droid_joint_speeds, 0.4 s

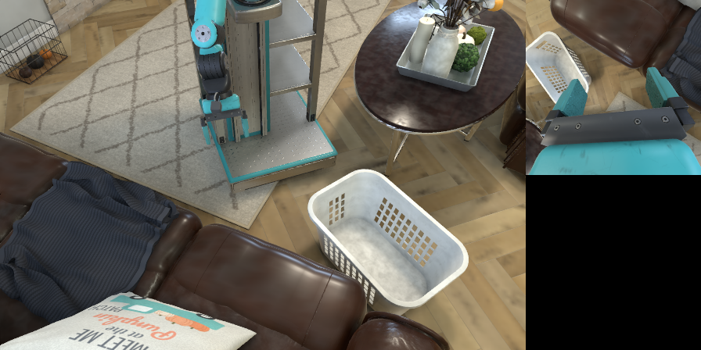R joints 32 50 98 -14 4 158, 751 -345 842, 52 -3 -85, -9 -100 -2, 94. Torso joints 647. Camera 1569 -498 1627, -63 19 -76, 32 95 -2

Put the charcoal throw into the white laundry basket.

[0.34, 0.17, -0.36, 0.04, 0.07, 0.04, 0.00, 0.000]
